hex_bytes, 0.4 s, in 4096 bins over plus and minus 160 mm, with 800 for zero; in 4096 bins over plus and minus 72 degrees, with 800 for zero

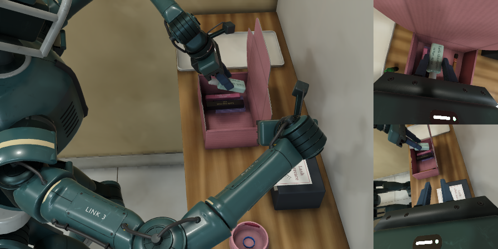R 190 785 678, -5 70 71, 100 0 6, 24. L 108 889 936, 54 84 3, 9 -2 -100, 34. Base. Camera 1007, 0 75 66, 100 0 0

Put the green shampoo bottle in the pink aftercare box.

800800800800800800C747D3A318608017C080EB7B800800800
